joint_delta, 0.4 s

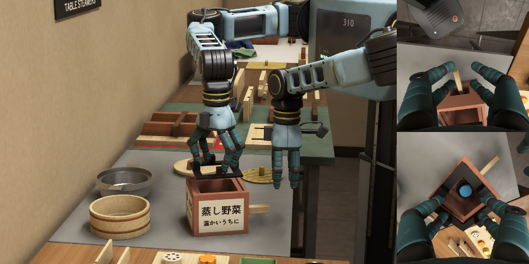R joints 88 12 -96 83 -92 83 136, 467 13 1001, 0 -1 -100, -44 90 -1, 54, tips 18 -35 131, 19 35 131, -19 35 131, -19 -35 131. L joints 94 37 -112 127 -100 72 150, 334 92 961, 0 0 -100, 51 86 0, 26, tips 19 21 131, 19 -21 131, -19 -21 131, -19 21 131. Torso joints 787. Base. Camera 1153 1245 1471, -44 -85 -27, -89 46 -1

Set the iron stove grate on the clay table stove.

R487484493484489484500485t500507500i500488498m500489499r500511499 L500501500501499499500501t500499500i500500500m500500500r500500500 B500500500
